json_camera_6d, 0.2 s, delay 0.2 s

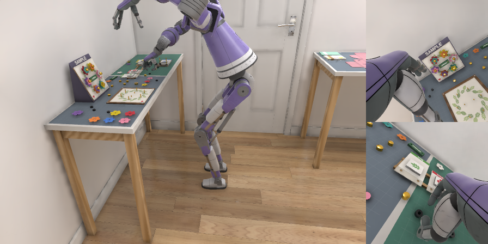R -232 -357 1779, 0 87 48, -99 -7 14, 13, tips 18 27 107, 17 67 108, 7 43 74, -10 40 66. L -256 -459 1214, 5 88 48, 99 3 -17, 96, tips 15 12 123, 21 -106 124, 4 -106 125, -13 -107 122. Base. Camera 1346, -5 -88 -48
{"right": {"position": [-0.232, -0.357, 1.779], "rotation": [-0.157, 0.479, -0.864, -0.988, -0.074, 0.138], "gripper": 0.013, "thumb": [0.018, 0.027, 0.107], "index": [0.017, 0.067, 0.108], "middle": [0.007, 0.043, 0.074], "ring": [-0.010, 0.040, 0.066]}, "left": {"position": [-0.256, -0.459, 1.214], "rotation": [0.162, -0.479, 0.863, 0.986, 0.035, -0.166], "gripper": 0.096, "thumb": [0.015, 0.012, 0.123], "index": [0.021, -0.106, 0.124], "middle": [0.004, -0.106, 0.125], "ring": [-0.013, -0.107, 0.122]}, "base": [0.000, 0.000, 0.000]}

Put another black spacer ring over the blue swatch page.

{"right": {"position": [-0.233, -0.343, 1.780], "rotation": [-0.159, 0.477, -0.864, -0.987, -0.076, 0.140], "gripper": 0.013, "thumb": [0.018, 0.027, 0.107], "index": [0.018, 0.067, 0.108], "middle": [0.007, 0.043, 0.075], "ring": [-0.010, 0.040, 0.065]}, "left": {"position": [-0.256, -0.459, 1.215], "rotation": [0.162, -0.479, 0.863, 0.985, 0.035, -0.166], "gripper": 0.096, "thumb": [0.015, 0.012, 0.123], "index": [0.021, -0.106, 0.124], "middle": [0.004, -0.106, 0.125], "ring": [-0.013, -0.107, 0.122]}, "base": [0.000, 0.000, 0.000]}
